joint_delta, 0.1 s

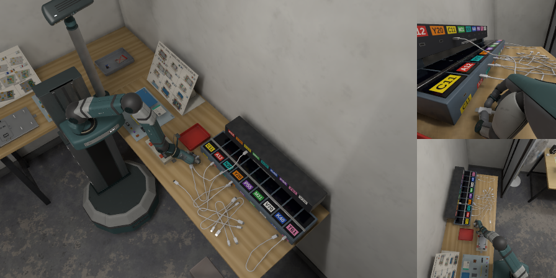R joints -42 62 108 -45 57, 483 427 15, 1 68 -73, 100 -1 0, 2, tips 18 34 106, 19 58 108, 7 44 63. Torso joints 711. Base. Camera 1367 -139 1703, -46 34 -82, 63 78 -3

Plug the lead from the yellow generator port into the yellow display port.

R500495484516521498t501516491i503485491m500500500 B500500500
